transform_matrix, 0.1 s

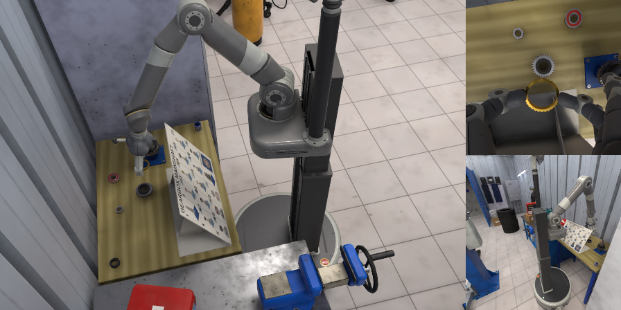R 596 72 196, 15 0 -99, -1 -100 0, 46, tips 0 -37 160, 30 100 175, 0 31 160, -30 95 176. Base. Camera 199 1192 1513, 2 -65 -76, -100 3 -6
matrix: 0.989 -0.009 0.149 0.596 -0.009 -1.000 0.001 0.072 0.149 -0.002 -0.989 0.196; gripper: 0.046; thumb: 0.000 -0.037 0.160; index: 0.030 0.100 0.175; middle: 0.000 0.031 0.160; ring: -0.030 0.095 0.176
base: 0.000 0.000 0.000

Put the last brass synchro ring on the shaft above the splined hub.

matrix: 0.972 -0.174 0.156 0.603 -0.172 -0.985 -0.026 0.022 0.158 -0.002 -0.987 0.206; gripper: 0.031; thumb: 0.000 -0.027 0.156; index: 0.030 0.099 0.175; middle: 0.000 0.018 0.154; ring: -0.030 0.095 0.175
